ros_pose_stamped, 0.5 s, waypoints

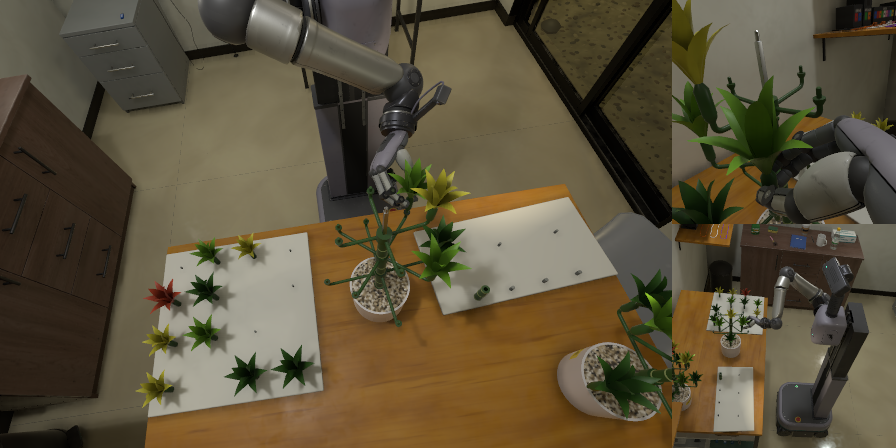R 534 13 315, 78 32 -54, 43 -90 7, 8, tips 12 28 105, 19 49 104, 5 48 106, -8 36 47. Base. Camera 826 -106 807, -48 -1 -88, 13 99 -9
pose: {position: {x: 0.5339, y: 0.0132, z: 0.3147}, orientation: {x: -0.853, y: -0.209, z: -0.473, w: 0.072}}
gripper: {position: 0.0077}
thumb: {thumb_x: 0.0118, thumb_y: 0.0283, thumb_z: 0.1046}
index: {index_x: 0.0193, index_y: 0.0491, index_z: 0.1045}
middle: {middle_x: 0.0054, middle_y: 0.0482, middle_z: 0.1059}
ring: {ring_x: -0.0082, ring_y: 0.0357, ring_z: 0.0466}
base: {forward: 0.0000, left: 0.0000, turn_left: 0.000}

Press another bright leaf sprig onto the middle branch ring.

pose: {position: {x: 0.5339, y: 0.0132, z: 0.3047}, orientation: {x: -0.853, y: -0.209, z: -0.473, w: 0.073}}
gripper: {position: 0.0000}
thumb: {thumb_x: 0.0122, thumb_y: 0.0380, thumb_z: 0.1019}
index: {index_x: 0.0192, index_y: 0.0462, index_z: 0.1036}
middle: {middle_x: 0.0046, middle_y: 0.0417, middle_z: 0.1028}
ring: {ring_x: -0.0081, ring_y: 0.0358, ring_z: 0.0465}
base: {forward: 0.0000, left: 0.0004, turn_left: 0.000}
